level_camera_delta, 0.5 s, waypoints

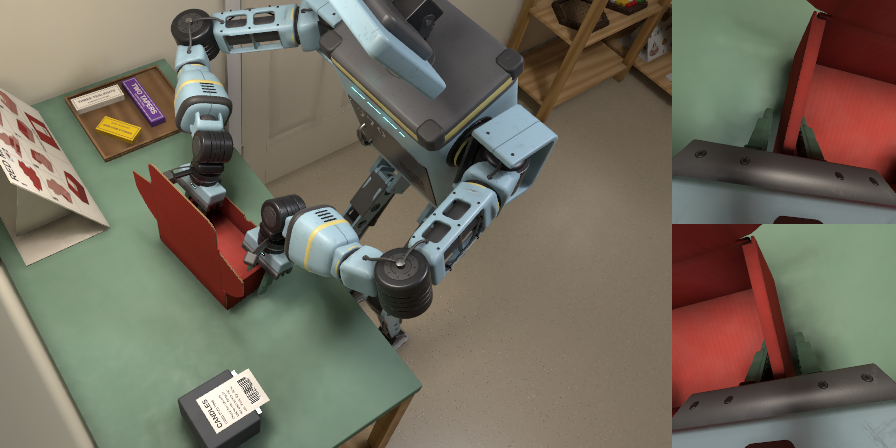R -194 1289 911, -24 94 -23, -69 0 72, 30. L -33 1289 746, -23 94 -24, -70 1 71, 30. Base. Camera 2128, 9 81 58, 99 -11 0

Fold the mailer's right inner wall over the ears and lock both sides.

R510451515499500500500 L511448511499499500499
